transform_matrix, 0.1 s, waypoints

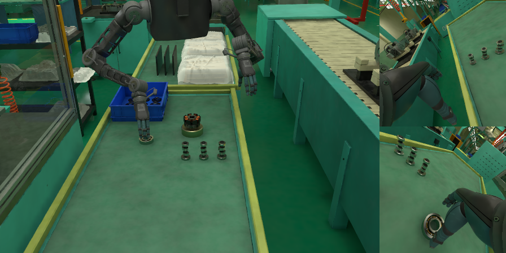R 429 -281 62, 1 -1 -100, 100 -8 1, 94, tips 15 -8 124, 21 101 125, 4 102 125, -13 102 122. L 469 208 235, 0 0 -100, -100 0 0, 96, tips 15 12 123, 21 -106 124, 4 -106 125, -13 -107 122. Base. Camera 1931 -440 874, -86 22 -47, 26 97 -3
right matrix: 0.078 0.997 0.009 0.429 0.997 -0.078 -0.005 -0.281 -0.004 0.010 -1.000 0.062; gripper: 0.094; thumb: 0.015 -0.008 0.124; index: 0.021 0.101 0.125; middle: 0.004 0.102 0.125; ring: -0.013 0.102 0.122
left matrix: 0.000 -1.000 0.000 0.469 -1.000 0.000 0.000 0.208 0.000 0.000 -1.000 0.235; gripper: 0.096; thumb: 0.015 0.012 0.123; index: 0.021 -0.106 0.124; middle: 0.004 -0.106 0.125; ring: -0.013 -0.107 0.122
base: 0.000 0.000 0.000

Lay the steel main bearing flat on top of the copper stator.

right matrix: 0.078 0.997 0.009 0.423 0.997 -0.078 -0.005 -0.284 -0.005 0.010 -1.000 0.028; gripper: 0.077; thumb: 0.015 0.003 0.124; index: 0.021 0.089 0.125; middle: 0.004 0.090 0.125; ring: -0.013 0.091 0.122
left matrix: 0.000 -1.000 0.000 0.469 -1.000 0.000 0.000 0.208 0.000 0.000 -1.000 0.236
base: 0.000 0.000 0.001
